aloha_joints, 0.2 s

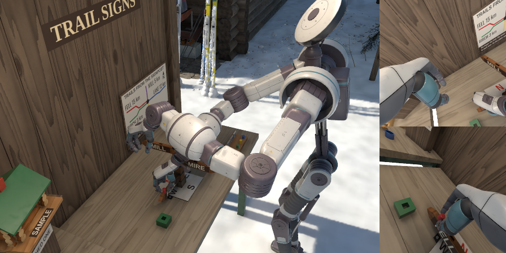R joints 72 -17 -93 62 29 -61 62, 599 466 112, 2 0 -100, 87 50 2, 12, tips 22 35 153, 23 79 155, 9 55 80. L joints 37 81 -16 105 72 -66 20, 628 561 424, 0 0 -100, -100 -1 0, 26, tips 21 -35 153, 30 -81 155, 6 -81 154. Torso joints 552. Base. Camera -112 1559 1347, 38 -74 -56, -90 -43 -3
[0.637, 1.407, -0.283, 1.838, 1.259, -1.157, 0.347, 0.22, 0.021, -0.035, 0.153, 0.030, -0.081, 0.155, 0.006, -0.081, 0.154, 1.253, -0.299, -1.622, 1.078, 0.505, -1.071, 1.088, 0.10, 0.022, 0.035, 0.153, 0.023, 0.079, 0.155, 0.009, 0.055, 0.080, 0.552, 0.000, 0.000, 0.000]

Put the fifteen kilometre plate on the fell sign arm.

[0.637, 1.408, -0.283, 1.838, 1.260, -1.157, 0.348, 0.22, 0.021, -0.035, 0.153, 0.030, -0.081, 0.155, 0.006, -0.081, 0.154, 1.262, -0.297, -1.613, 1.094, 0.509, -1.087, 1.086, 0.23, 0.022, 0.023, 0.153, 0.022, 0.092, 0.155, 0.009, 0.054, 0.089, 0.552, 0.000, 0.000, 0.000]
